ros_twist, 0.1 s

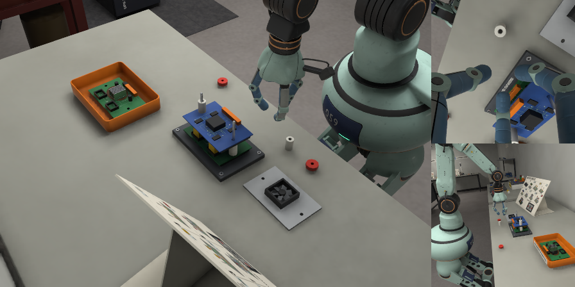R 288 44 112, 1 -1 -100, 99 13 1, 31, tips 0 -24 146, 20 12 147, -21 12 146. Base. Camera 751 629 732, -34 -63 -70, -88 48 0

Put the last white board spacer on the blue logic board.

twist: {linear: {x: -0.075, y: 0.074, z: -0.139}, angular: {x: 0.00, y: 0.00, z: 0.00}}
gripper: {position: 0.032}
thumb: {thumb_x: 0.000, thumb_y: 0.000, thumb_z: 0.000}
index: {index_x: 0.000, index_y: 0.000, index_z: 0.000}
middle: {middle_x: 0.000, middle_y: 0.000, middle_z: 0.000}
cmd_vel: {linear: {x: 0.000, y: 0.000}, angular: {z: 0.00}}
